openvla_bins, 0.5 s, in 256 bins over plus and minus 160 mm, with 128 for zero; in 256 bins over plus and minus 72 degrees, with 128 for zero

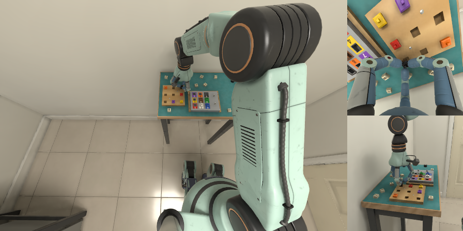R 48 -163 733, 0 42 91, -50 -79 37, 15, tips 0 -16 132, 13 7 132, -13 7 132. Base. Camera 1429, 0 -41 -91

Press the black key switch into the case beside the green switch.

207 148 107 128 128 128 0 128 127 129 130 129 130 126 129 129 128 128 128
